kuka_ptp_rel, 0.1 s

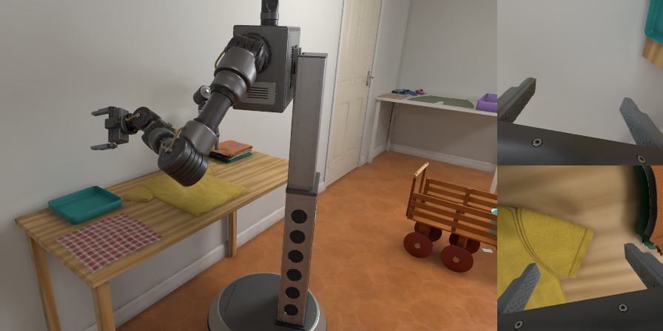R joints 43 45 -67 104 -84 -34 -14, 395 -309 97, 0 0 -100, -42 -91 0, 110. L joints 15 49 -43 126 27 -50 98, 576 308 349, 97 -5 -25, -20 49 -85, 110. Torso joints 906. Base. Camera -201 1343 692, 21 -91 -36, -97 -24 3

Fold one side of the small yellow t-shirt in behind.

R: PTP_REL {A1 0.04, A2 -0.02, A3 -0.01, A4 0.05, A5 -0.08, A6 0.00, A7 0.11}
L: PTP_REL {A1 -0.22, A2 -0.02, A3 0.43, A4 0.03, A5 -0.69, A6 0.06, A7 0.63}
